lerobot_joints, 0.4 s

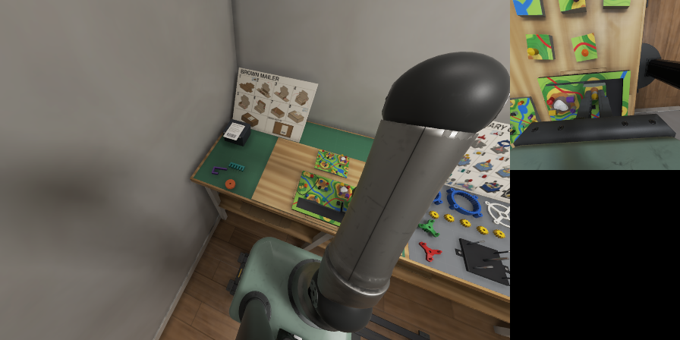R joints -19 28 -40 135 39 29 37, 378 -101 73, 0 0 -100, -100 0 0, 12. Torso joints 526. Base. Camera -2 176 724, 51 20 -84, 37 -93 0
{"j1.pos": -18.6, "j2.pos": 27.9, "j3.pos": -39.8, "j4.pos": 134.9, "j5.pos": 38.9, "j6.pos": 28.6, "j7.pos": 36.9, "grip.pos": 11, "t1.pos": 526.2, "forward.pos": 0.0, "left.pos": 0.0, "turn_left.pos": 0.0}

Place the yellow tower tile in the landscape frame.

{"j1.pos": -18.2, "j2.pos": 28.2, "j3.pos": -39.4, "j4.pos": 134.9, "j5.pos": 39.2, "j6.pos": 28.4, "j7.pos": 36.5, "grip.pos": 0, "t1.pos": 526.2, "forward.pos": 0.1, "left.pos": 0.1, "turn_left.pos": 0.0}
